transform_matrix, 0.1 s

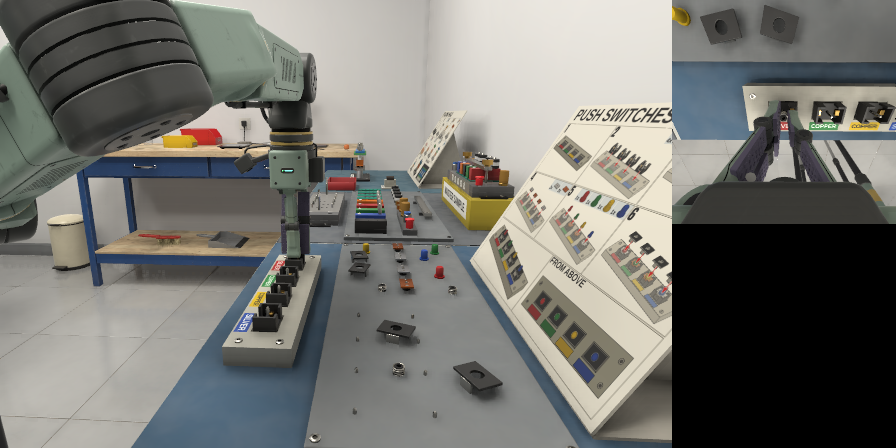R 604 88 50, 0 0 -100, -27 -96 0, 9. Base. Camera 541 -551 246, 19 95 -25, 98 -20 0
matrix: 0.964 -0.265 0.000 0.604 -0.265 -0.964 -0.003 0.088 0.001 0.003 -1.000 0.050; gripper: 0.009
base: 0.000 0.000 0.000

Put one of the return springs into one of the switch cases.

matrix: 0.964 -0.266 0.001 0.604 -0.266 -0.964 -0.003 0.088 0.002 0.002 -1.000 0.049; gripper: 0.007
